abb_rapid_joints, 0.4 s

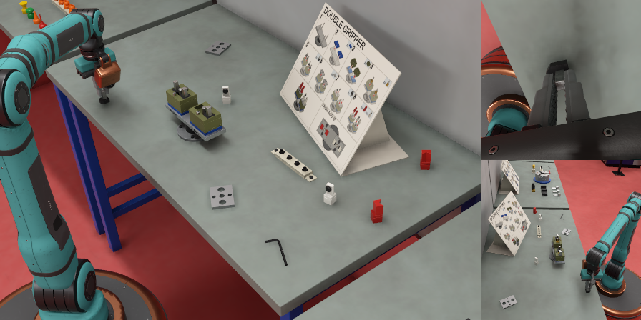R joints -47 -5 111 0 74 138, 421 391 45, 0 0 -100, 100 -1 0, 10. Base. Camera -164 -1333 1119, 41 67 -62, 82 -57 -8
MoveAbsJ [-47.5,-5.4,111.2,-0.2,74.1,138.2], vmax, fine, tool0;
g_MoveTo 10.4;
Set_base [0.0,0.0,0.0];

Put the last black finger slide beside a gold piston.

MoveAbsJ [-42.5,-9.9,108.6,-0.2,81.3,117.3], vmax, fine, tool0;
g_MoveTo 0.4;
Set_base [0.1,0.2,0.0];
